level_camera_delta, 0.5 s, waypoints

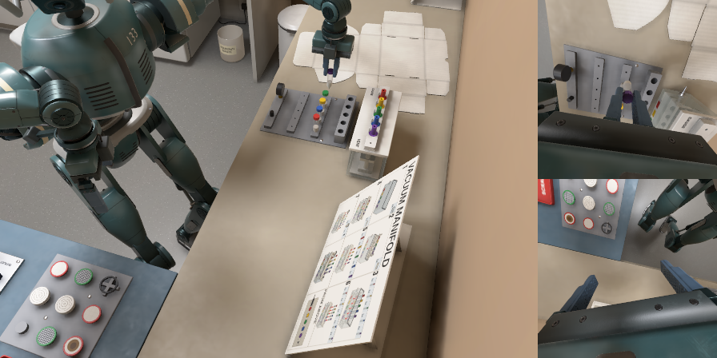R -355 684 529, -1 100 -1, -15 1 99, 110. L 150 856 1063, 0 100 0, 95 0 -31, 17. Base. Camera 992, -3 79 61, 100 4 0

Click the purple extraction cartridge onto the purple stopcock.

R500500499 L528413420500501500483 B500500500
